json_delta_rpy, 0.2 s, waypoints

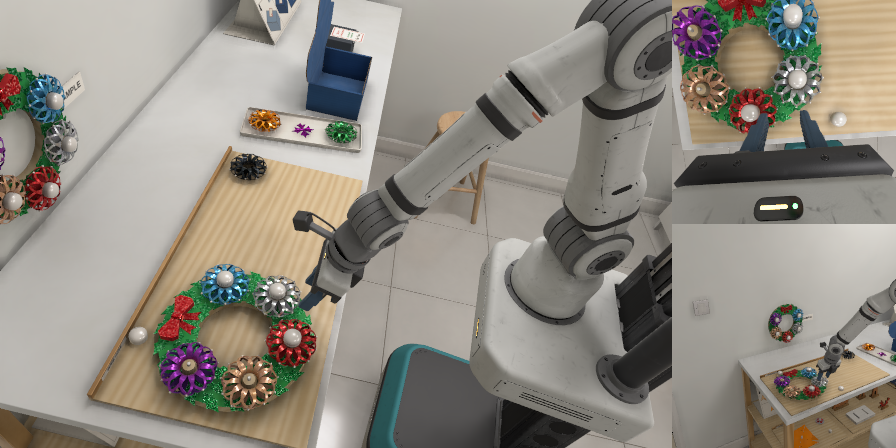R 493 219 917, 34 5 -94, 13 -99 -1, 42. Camera 398 684 1591, 11 -69 -72, -94 -30 14

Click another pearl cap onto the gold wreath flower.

{"arm": {"position": {"x": -2.0, "y": -51.1, "z": -1.6}, "rotation": {"roll": -0.4, "pitch": 0.0, "yaw": -8.8}}}
